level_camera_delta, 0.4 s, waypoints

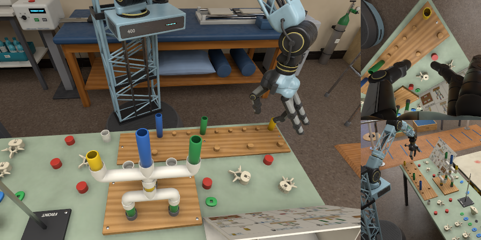R 332 519 594, -1 100 -2, 78 0 -63, 48, tips 0 -37 176, 30 122 159, 0 35 178, -30 122 160. Base. Camera 1421, 2 69 73, 100 -2 0

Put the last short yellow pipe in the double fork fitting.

R590587590501500499501t500500500i500503497m500501500r500504497 B500500500
